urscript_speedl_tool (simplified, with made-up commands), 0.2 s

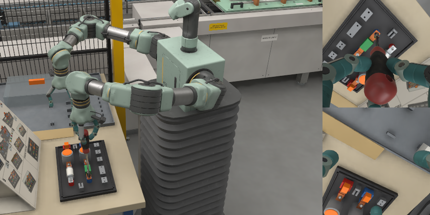R -412 997 1519, 0 100 -1, 96 0 26, 104, tips 0 -60 147, 51 30 147, -52 30 147. L -261 928 1177, 0 100 0, -2 0 -100, 24, tips 0 23 144, 18 -5 144, -15 -11 144. Base. Camera 2027, 1 56 83, 100 -3 0

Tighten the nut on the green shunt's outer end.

right: speedl(in_tool([0.000, 0.000, 0.000, 0.00, 0.00, 0.00]), a=5)
right: rq_move(69)
right: set_thumb([0.000, 0.000, 0.000])
right: set_index([0.000, 0.000, 0.000])
right: set_middle([0.000, 0.000, 0.000])
left: speedl(in_tool([-0.002, 0.003, 0.001, 0.00, 0.00, -2.21]), a=5)
left: rq_move(238)
left: set_thumb([0.000, 0.000, 0.000])
left: set_index([0.000, 0.000, 0.000])
left: set_middle([0.000, 0.000, 0.000])
set_base([0.000, 0.000, 0.00])
